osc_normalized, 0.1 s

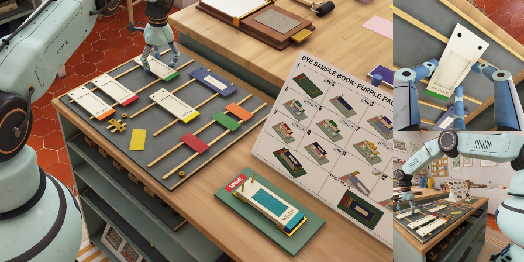R 616 262 25, 1 0 -100, 100 0 1, 64, tips 0 -51 147, 30 18 147, -29 18 146. Base. Camera -174 -639 880, 53 48 -70, 70 -72 3

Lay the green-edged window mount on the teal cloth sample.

[0.001, 0.000, 0.019, 0.000, 0.000, 0.000, 0.30, 0.000, 0.000, 0.000, 0.000, 0.000, 0.000, 0.000, 0.000, 0.000, 0.000, 0.000, 0.000]
